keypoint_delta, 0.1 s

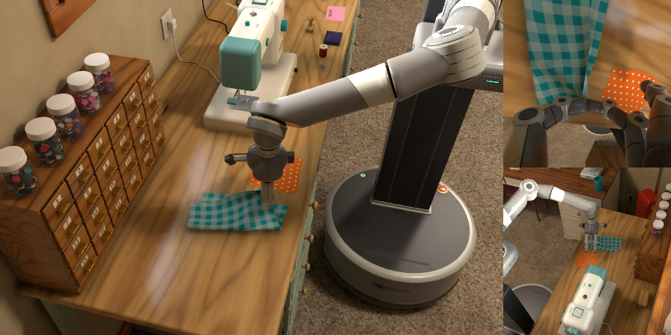R 26 955 869, -1 98 18, -1 -18 98, 0, tips 0 -12 158, 30 95 176, 0 6 160, -30 95 176. Camera 1022, -1 71 70, 100 1 0

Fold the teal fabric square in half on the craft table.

R512507494502500501504500501t500511493i500500500m500480486r500501500
